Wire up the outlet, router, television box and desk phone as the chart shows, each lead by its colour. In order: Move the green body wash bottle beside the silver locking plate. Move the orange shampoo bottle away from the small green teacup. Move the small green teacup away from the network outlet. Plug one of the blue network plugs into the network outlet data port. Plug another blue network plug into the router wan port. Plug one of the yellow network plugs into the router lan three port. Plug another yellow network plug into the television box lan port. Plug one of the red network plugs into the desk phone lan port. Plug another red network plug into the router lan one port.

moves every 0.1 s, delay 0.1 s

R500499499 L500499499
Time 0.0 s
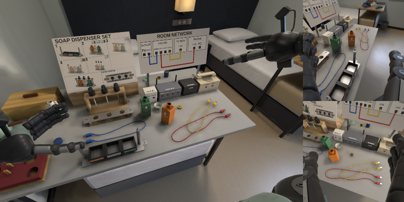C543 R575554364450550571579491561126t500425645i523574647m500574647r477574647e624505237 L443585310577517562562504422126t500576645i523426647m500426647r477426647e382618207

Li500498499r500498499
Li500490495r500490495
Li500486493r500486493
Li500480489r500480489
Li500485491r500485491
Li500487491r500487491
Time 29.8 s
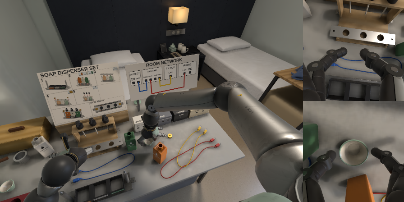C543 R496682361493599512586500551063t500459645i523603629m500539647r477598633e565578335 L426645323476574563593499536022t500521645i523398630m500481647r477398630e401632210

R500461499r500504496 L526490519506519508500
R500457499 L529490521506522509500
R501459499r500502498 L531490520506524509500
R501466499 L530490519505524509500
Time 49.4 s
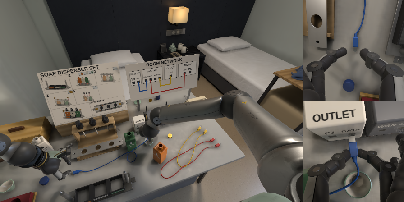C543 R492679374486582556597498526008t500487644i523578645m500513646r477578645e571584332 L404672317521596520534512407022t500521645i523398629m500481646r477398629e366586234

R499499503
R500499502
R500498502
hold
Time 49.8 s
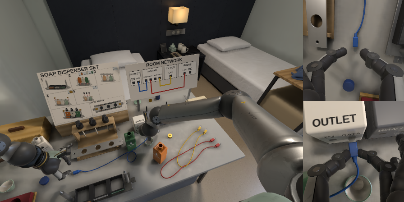C543 R491680376486582555596498526008t500487644i523578645m500513646r477578645e570584332 L404672317521596520534512407022t500521645i523398629m500481646r477398629e366586234

Rt500526486m500459472
hold
hold
R499499504
R498498508
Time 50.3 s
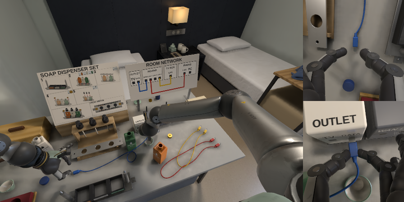C543 R491679376486582555596498526008t500487644i523578645m500513646r477578645e570584332 L404672317521596520534512407022t500521645i523398629m500481646r477398629e366586234

R497498510
R497497510
R497497510 L500499500
R497497510
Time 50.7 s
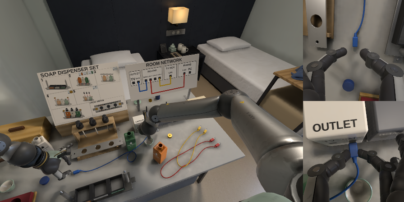C543 R491680378486583555596498527008t500487644i523578645m500513646r477578645e569584333 L404672317521596520534512407022t500521645i523398629m500481646r477398629e366587235

R497497511t500527485m500460473
hold
R498496510
R498496511
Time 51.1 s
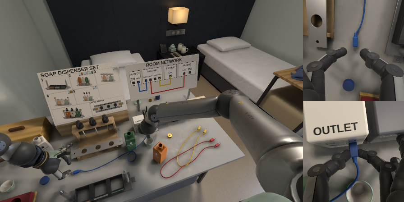C543 R490680379487583555597498525008t500487644i523579644m500513646r477578645e568584333 L404672317521596520534512407022t500521645i523398629m500481646r477398629e366586235

hold
R498496511
hold
hold
R501498500500499500500
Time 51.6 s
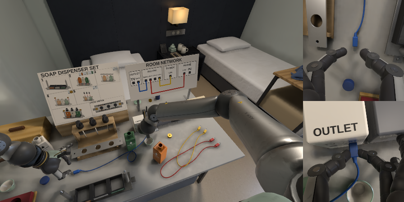C543 R490680379487583555597498525008t500487644i523579644m500513646r477578645e567585333 L404672317521596520534512407022t500521645i523398629m500481646r477398629e366587236

R502497499501499501500
R502497498
R502496496
hold
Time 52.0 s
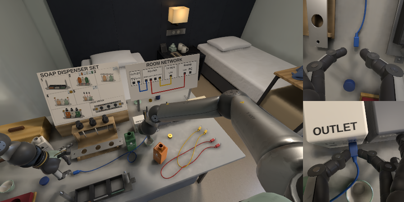C543 R491679378487582555597499525008t500487644i523578645m500513646r477578645e569584332 L404672316521596520534512407022t500521645i523398629m500481646r477398629e366586234

hold
hold
R501499499500500500500
hold
hold
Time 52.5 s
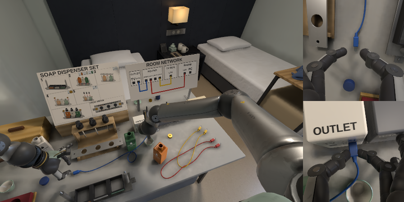C543 R491679378487582555597499525008t500487644i523578645m500513646r477578645e570584332 L404672316521596520534512407022t500521645i523398629m500481646r477398629e366586234

hold
R501499499
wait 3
Rt500526485m500462475
Rt500513494m500480490
Rt500499500m500499500
Rm500501500
hold
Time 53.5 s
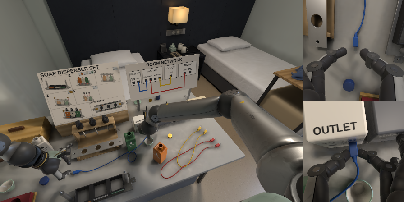C543 R491679378487582555597499525011t500485644i523578645m500514646r477578645e569584332 L404672316521596520534512407022t500521645i523398629m500481646r477398629e366586234

Rt500500499
Rt500499500m500500499
Rt500497500m500503500
Rt500497500m500503500
hold
Rt500499500m500501500
R501496498 L501501499
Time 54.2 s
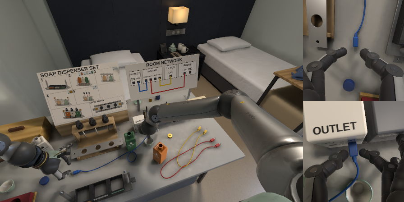C543 R491679378487582555597499525018t500482644i523578645m500518646r477578645e569584332 L404672317521596520534512407022t500521645i523398629m500481646r477398629e366586234

R502491496 L501504499500499501500
R502483494500499500500i500509495r500509495 L502509499
R502475494t500499500i500514492r500515491 L502514498
R502466494t500498500i500514492m500501500r500519488 L501514498
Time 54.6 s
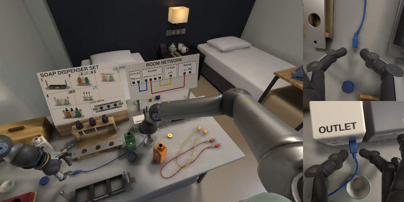C543 R491674376486582555596499526019t500482644i523582643m500518646r477581643e571583332 L405675316520596520535512407022t500521645i523398629m500481646r477398629e367587234

R502459493i500512492r500516489 L501511498
R502459493t500498501i500510493r500511492 L501506499500499500500
R502465494i500508494
R502473496500501499500i500506496r500504497
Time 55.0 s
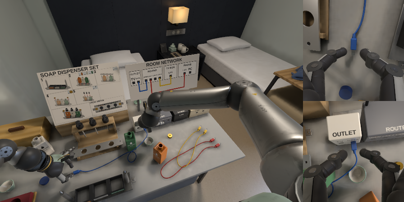C543 R492658374486582556596499526021t500480645i523597633m500519646r477600631e574576334 L405680316520596520535512407022t500521645i523398629m500481646r477398629e368590235

R501482498i500504497
R500491498
Ri500501499
hold
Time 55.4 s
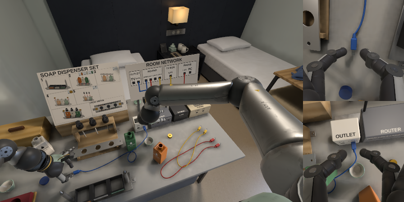C543 R492652373487582556597498526022t500479645i523602630m500519646r477603629e573572334 L405680316520596520536512407022t500521645i523398629m500481646r477398629e368590235

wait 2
Ri500502498
L501500499
R501499499 L500503500501499500500
L500505500501498500500
L500505500
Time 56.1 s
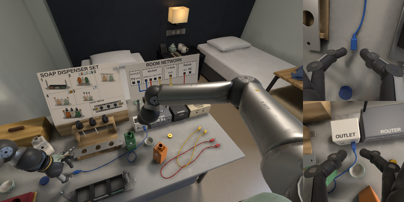C543 R492652373487582556597498526022t500479645i523601631m500519646r477603629e573572334 L405680316520596520536512408022t500521645i523398629m500481646r477398629e368590234

L501504500500499500500
L501504500500499500500
L501505500
L500505500500499500500
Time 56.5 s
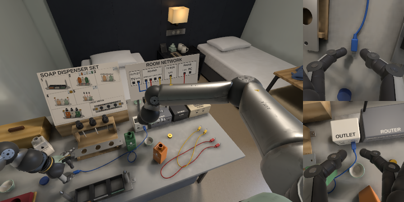C543 R492652373487582556597498526022t500479645i523601631m500519646r477603629e573572334 L404683317519596521538512408022t500521645i523398629m500481646r477398629e368591234

L500504500
L501504500
L501505499
L501505499
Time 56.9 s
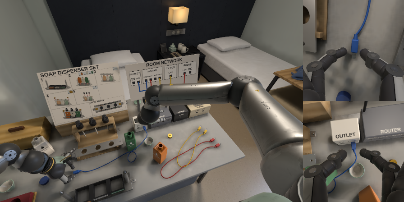C543 R492652373487582556597498526022t500479645i523601631m500519646r477603629e573572334 L404685317519596521539512409022t500521645i523398629m500481646r477398629e369592235

L501505499
L501504499
L500504499
L501499499
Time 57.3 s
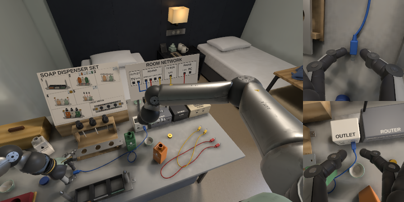C543 R492652373487582556597498526022t500479645i523601631m500519646r477603629e573572334 L404688317519596521539512409022t500520645i523398629m500481646r477398629e369593235

hold
L500499500
hold
hold
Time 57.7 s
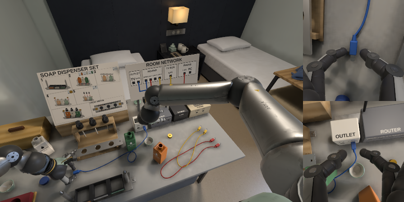C543 R492652373487582556597498526022t500479645i523601631m500519646r477603629e573572334 L405688317519596521539512409022t500520644i523398629m500481646r477398629e369593235

Lt500500501
Lm500501500
Lt500496500m500504500
Lt500495500
Lt500495500m500504500
Lt500495500m500504500
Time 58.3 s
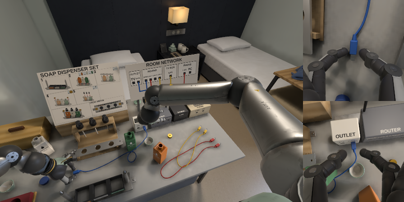C543 R492652373487582556597498526022t500479645i523601631m500519646r477603629e573572334 L404688317519596521539512409017t500518645i523398629m500483646r477398629e369593235

Lt500499500m500501500
Lt500493497i500502502m500510496r500502502
Lt500485493i500506505m500523489r500506505
L501498500t500478489m500532482
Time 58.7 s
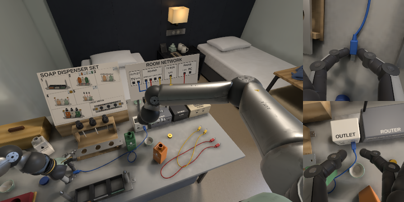C543 R492652373487582556597498526022t500479645i523601631m500519646r477603629e573572334 L404688317519596521539512409011t500515645i523398629m500486646r477398629e369593235

R501498497500499501500 L501494500t500478489i500506505m500531482r500506505
R500497495499499501500 L503488500501501500500i500506505m500530483r500506505
R500496491498497503500 L509479500504504500500t500480490i500507505m500529484r500507505
R499494486497496504500 L516471502507507500500i500507505r500507505
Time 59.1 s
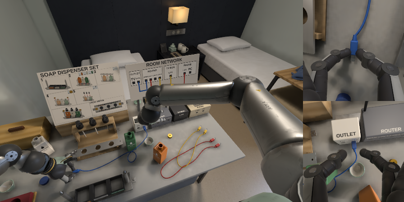C543 R492651372486582555596499526022t500479645i523601631m500519646r477603629e574572334 L405685317520596521538513409007t500513644i523404635m500488645r477404635e369592234

R500492481495494505500 L526468503511512499500t500481491m500528485
R498489477494492507500 L534468505514516498500i500505503m500527486r500505503
R498489473494491509500 L538472506515518497500
R497488471493490510500 L540475507516519497500t500482491i500504502m500526486r500504502
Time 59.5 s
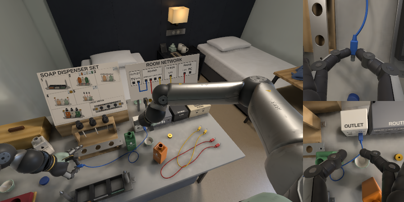C543 R491648365475584548593508535022t500479645i523601631m500519646r477603629e582571332 L415673319525591532523527406007t500513644i523411640m500488645r477411640e366589230

R496488470492490509500 L539478507516519498500t500483492i500504502r500504502
R495488469492490509500 L538480507516518498500i500504502m500526487r500504502
R494490469492489510500 L538482507516518497500i500504502m500525487r500504502e501503500
R494490469492489511500 L538483506516519497500e502504503
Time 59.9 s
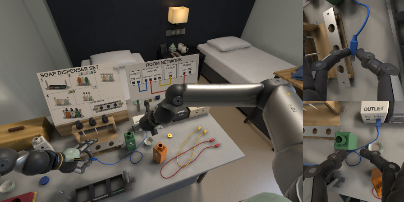C543 R488643352457584534585525546022t500479645i523601631m500519646r477603629e593571328 L432663323539581544498548412007t500513644i523416643m500488645r477416643e366590228

R494491469492490510500 L538484507516518497500t500484492i500503501r500503501e504507505
R493491469492490510500 L539485507516518497500
R491493472493490509500 L539485507517519497500i500503501r500503501
R490497476493491508500 L537486507517519497500
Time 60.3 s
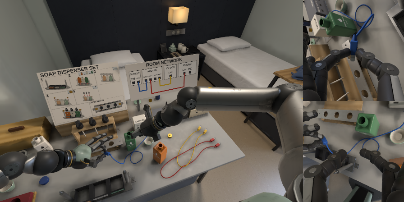C543 R485639338441579516572542554022t500479645i523601631m500519646r477603629e601572323 L449655327555568549478568430007t500513644i523420644m500488645r477420644e367593230

R490500481495493506500 L534488507514516498500
R491503486496495504500 L529490506512514498500
R493504492498498503500 L521493504509510498500
R495504497 L513495502506506499500
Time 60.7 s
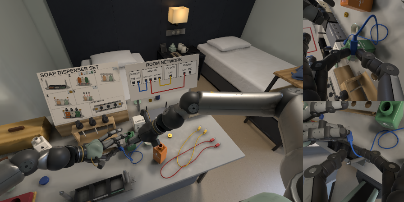C543 R481639330433575503562553558022t500479645i523601631m500519646r477603629e602575322 L464650330569555546466582454007t500513644i523422645m500488645r477422645e371597235

R498502498 L506497500503503500500
R499500499500499500500
hold
R500499499
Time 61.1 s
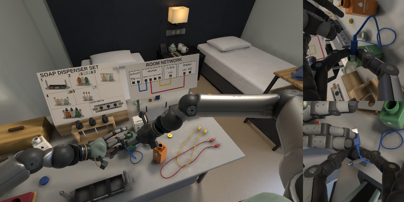C543 R479640329432574502561554558022t500479645i523601631m500519646r477603629e602576322 L468649331572552545464584461007t500513644i523422645m500488645r477422645e372598237

hold
hold
L500500498
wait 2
L500499499
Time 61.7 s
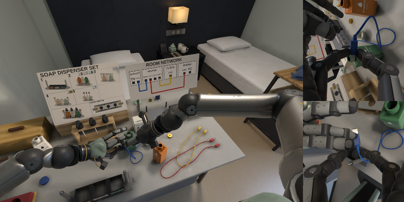C543 R479640329432574502561554558022t500479645i523601631m500519646r477603629e602576322 L467649330572552545464584460007t500513644i523422645m500488645r477422645e372598236

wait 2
R500502500500500501500
R498505501499500502500
R496510501498500503500
R494513501497500504500
R491514501498500504500
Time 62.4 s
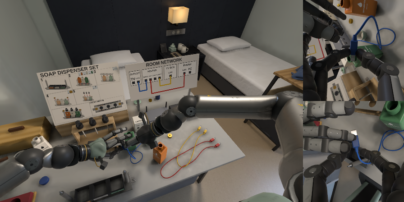C543 R478643330431572501559556557022t500479645i523601631m500519646r477603629e602578322 L467649330572552545464584460007t500513644i523422645m500488645r477422645e372598236

R490514501499500502500
R492510500499500501500
R495505499e494501503
hold
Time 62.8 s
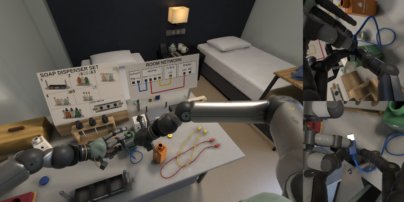C543 R474648330428569499557560556022t500479645i523601631m500519646r477603629e599582322 L467649330572552545464584460007t500513644i523422645m500488645r477422645e372598236

R500499499
hold
hold
Rt500502500i500502498m500499501
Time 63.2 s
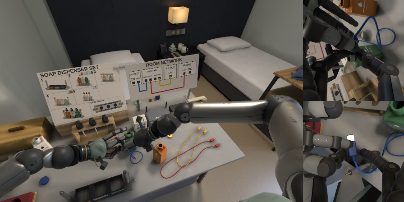C543 R474649330428569499557560555022t500479645i523601631m500519646r477603629e599582322 L467649330572552545464584460007t500513644i523422645m500488645r477422645e372598236

Rt500506500m500496501
hold
Rt500506500m500494500
Rt500506500m500493500
Rt500501499m500493499
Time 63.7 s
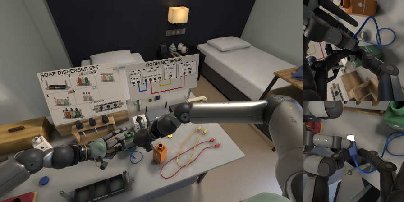C543 R474649330428569499557560555013t500484645i523600631m500515647r477603629e599582322 L467649330572552545464584460007t500513644i523422645m500488645r477422645e372598236

Rt500507497i500502498m500490495r500499501
Rt500518491i500499501m500474485r500496504
Rt500528484i500496503m500462474r500494505
Rt500530483i500494505m500460472r500493505
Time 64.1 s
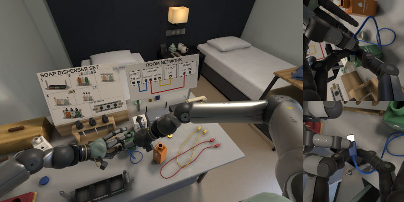C543 R474649330428569499557560555009t500485645i523599632m500512646r477601631e599582322 L467649330572552545464584460007t500513644i523422645m500488645r477422645e372598236

Ri500493505r500492506
Rt500528484i500494505r500495504
Ri500494504r500498502
Ri500494504
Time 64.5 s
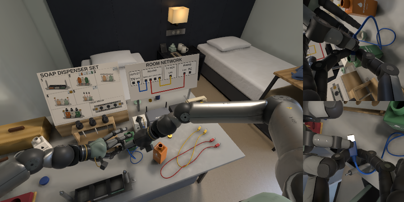C543 R474649330428569499557560555008t500486644i523592638m500512646r477589640e598582322 L467649330572552545464584460007t500513644i523422645m500488645r477422645e372598236

hold
Ri500496503r500499500 Lt500488494m500519491
Lt500496499m500507498
Ri500499501r500497502 Lt500501500m500500501
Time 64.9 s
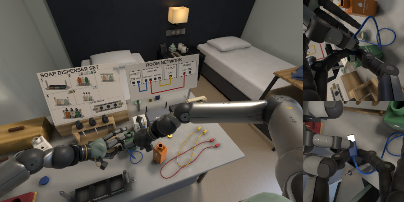C543 R474649330428569499557560555008t500486644i523587641m500512646r477588640e598582322 L467649330572552545464584460007t500513644i523422645m500488645r477422645e372598236

Ri500502499r500495503 Lm500499500
R500499499
Rr500498501 Lt500501500m500500499
Rr500498501 Lt500503500m500498499
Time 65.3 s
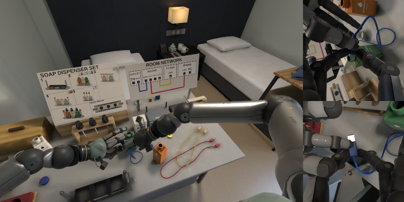C543 R474649330428569499557560555008t500486644i523587641m500512646r477584643e598582322 L467649330572552545464584460012t500514644i523422645m500485646r477422645e372598236

Lt500504499m500497499
hold
Lt500502500i500497499m500499500r500497499
L500499498t500502501i500487493m500499501r500487493
L496496496t500502501i500484491m500499501r500484491
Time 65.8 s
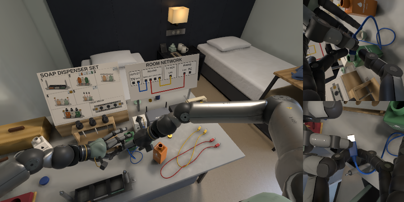C543 R474649330428569499557560555008t500486644i523587641m500512646r477583643e598582322 L467649330572552545464584460018t500518644i523420644m500483645r477420644e372598236

L491491493t500502501i500485490m500499501r500485490
L483483488i500487491r500487491
R501500499 L476476484i500491493r500491493
R503501502501501499500 L473472483t500501500i500494495r500494495
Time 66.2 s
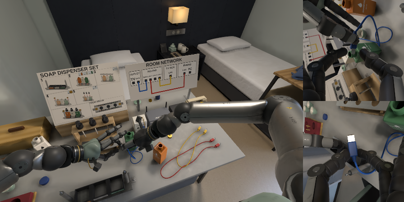C543 R474649330428569499557560555008t500486644i523587641m500512646r477583643e598582322 L462644327572552545464584460021t500520645i523402633m500481647r477402633e369595232

R506502507502503497500 L476472484i500498498r500498498
R512504515504505494500 L482478489i500497497r500497497
R518507521505507492500 L490486493
R524509528507510489500
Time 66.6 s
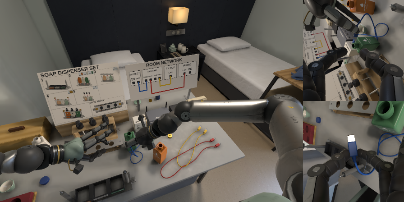C543 R477651335433574506564554554008t500486644i523587641m500512646r477583643e599581323 L453634321572552546464584460021t500520645i523400632m500481647r477401632e364586223

R528510532508512486500 L500498499
R529510534508513485500
R529510534509513485500
R529511534509513486500
